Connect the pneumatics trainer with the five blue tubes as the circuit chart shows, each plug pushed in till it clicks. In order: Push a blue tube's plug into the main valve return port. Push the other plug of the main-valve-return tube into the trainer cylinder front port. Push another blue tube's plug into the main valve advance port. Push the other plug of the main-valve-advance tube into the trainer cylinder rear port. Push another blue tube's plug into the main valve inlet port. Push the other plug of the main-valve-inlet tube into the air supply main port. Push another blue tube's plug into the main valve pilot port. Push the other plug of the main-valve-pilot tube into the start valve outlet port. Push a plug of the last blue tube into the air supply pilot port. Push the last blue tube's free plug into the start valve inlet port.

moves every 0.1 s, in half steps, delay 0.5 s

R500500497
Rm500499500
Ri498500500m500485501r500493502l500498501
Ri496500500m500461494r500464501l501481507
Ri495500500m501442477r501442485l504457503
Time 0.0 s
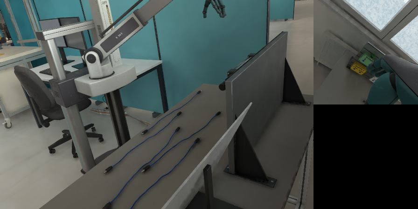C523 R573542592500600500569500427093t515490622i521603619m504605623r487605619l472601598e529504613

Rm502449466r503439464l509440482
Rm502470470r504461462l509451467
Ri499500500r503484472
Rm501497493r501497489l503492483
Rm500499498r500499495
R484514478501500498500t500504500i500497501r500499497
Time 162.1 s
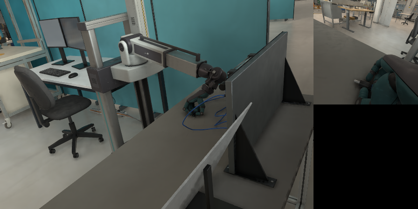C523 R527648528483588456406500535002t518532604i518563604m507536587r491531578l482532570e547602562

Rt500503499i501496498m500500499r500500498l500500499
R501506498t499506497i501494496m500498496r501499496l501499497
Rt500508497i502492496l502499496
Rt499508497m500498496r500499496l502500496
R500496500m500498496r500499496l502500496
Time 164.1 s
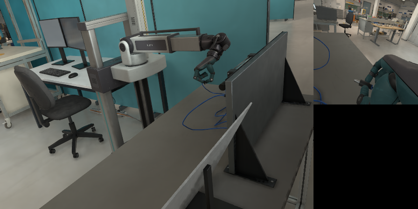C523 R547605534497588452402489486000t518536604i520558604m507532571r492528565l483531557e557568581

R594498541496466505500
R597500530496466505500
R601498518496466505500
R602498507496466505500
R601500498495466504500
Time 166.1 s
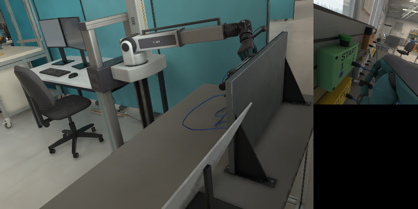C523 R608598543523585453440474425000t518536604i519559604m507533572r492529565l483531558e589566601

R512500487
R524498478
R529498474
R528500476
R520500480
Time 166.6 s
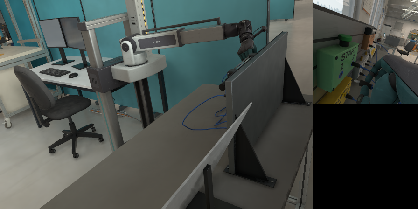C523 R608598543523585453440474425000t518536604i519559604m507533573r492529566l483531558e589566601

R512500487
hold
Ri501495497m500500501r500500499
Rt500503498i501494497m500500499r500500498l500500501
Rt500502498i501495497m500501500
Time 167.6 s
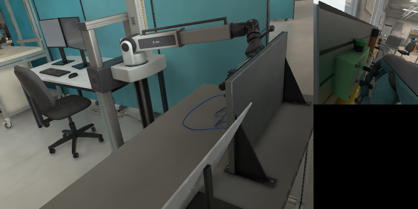C523 R615598537523585453440474425000t518536604i519559604m507533572r492529566l483531558e596566595

R505500494t502515490i504484489
R505500494t503517488i504483487m500500498r500500497l501500499
R506502492t503520486i504482486m500500498
R507502490t504522483i505481485
R507500490t504523482i505480485
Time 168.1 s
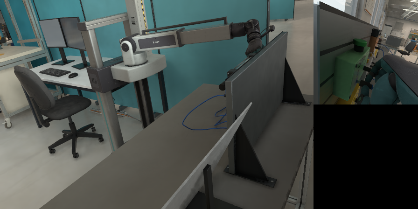C523 R615598537523585453440474425000t517536604i519558603m507533573r492529566l483530559e596566595

R509500492m500500499
R510502490l500501500
R512502487
R514502485
R515502486i505480483l501500500
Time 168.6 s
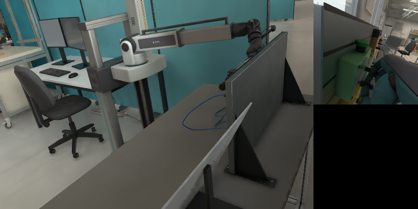C523 R616597536523585453440474425000t516537604i519557602m507533571r493529564l483530557e597566594

hold
hold
hold
R501502496
R496502499
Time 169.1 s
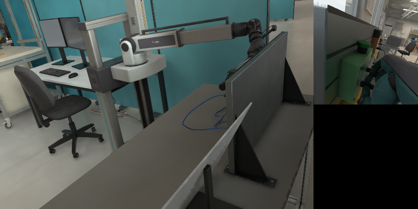C523 R618597535523585452440474425000t515537604i519557603m507533570r492529564l483531557e599566593

hold
R498500499
Rt503518485i504483487r499500498
Rt502515488i503486490
Rt502510492i502489494m500499499l500500499
Ri502490494l501500500
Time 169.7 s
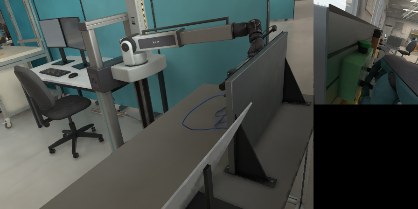C523 R617598536523585452440474425000t517537605i519557603m507533570r493529564l483531556e598566594

Rt501505497i501495497m500500499r500500499
R500498497t499500500i499500500m500501501r500500501l500500501
hold
Rt500499500i499500500
Ri500500499
Rt501499499i500501499
Rt501495500i500505500m500500501l501500501
Rt500491499i499509502m500500503r500499505l500500506
R498498499t500495500i499502501m500500508r499501510l500500509
R498486506t500499499i499502501m499502509l501500508
R495468516t500498499i499503500m499502509l500501507
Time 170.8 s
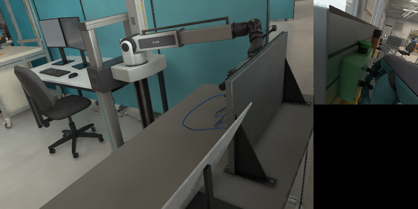C523 R617597536523585453440474425000t516535605i519559603m507533570r492529564l482531556e598565594

R479458534t500494500i499507500m500501503r500501503l500502504
R462458554t500491502i499510500m500501503r500501503l500502504
R453460567t499491502i498511500m500501503r500501503
R450458570t498489504i498511505
R451458573t498489509i498511510m500501505
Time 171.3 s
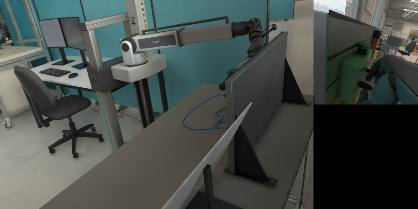C523 R617594537523585453440474424006t517529604i518566605m506534580r491530574l482531566e598563595

R449458574t499489512i499511514l500500501
R451458576t500490512i500510512m500501502
R449456574t501491508i500508506l500500501
R451458573t501493504
R452458571i500502500
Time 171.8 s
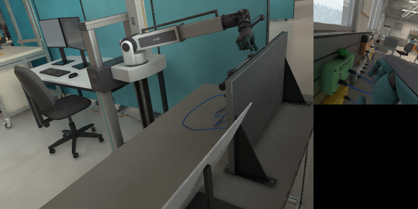C523 R606583555523585452440474424030t515514610i515582610m507535584r491531578l482533569e586553611

R468472549
R487490518t499499500
R498500499
R501500496502500501500t499500500
hold
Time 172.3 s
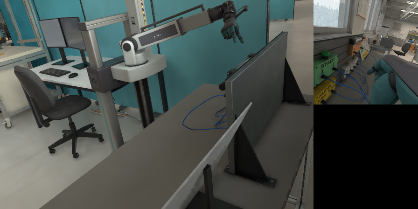C523 R593572575523585452440474424049t516501622i515594621m507536586r491531578l482532570e573544630

hold
hold
hold
hold
hold
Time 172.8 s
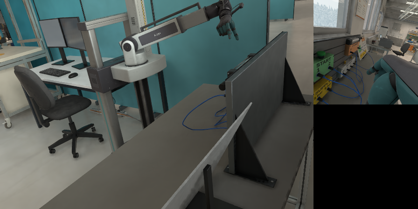C523 R592571578523585453440474424050t515500622i515594621m507536586r491531578l482532570e572543632

hold
hold
hold
hold
hold
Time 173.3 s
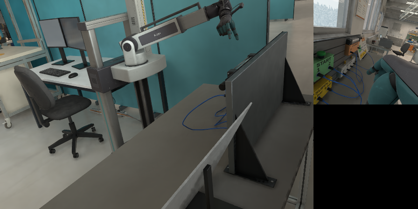C523 R592571578523585453440474424050t515500622i515594621m507536586r491531578l482532570e572543632

hold
hold
hold
hold
hold
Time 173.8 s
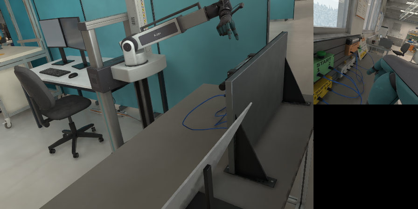C523 R592571578523585453440474424050t515500622i515594621m507536586r491531578l482532570e572543632

done
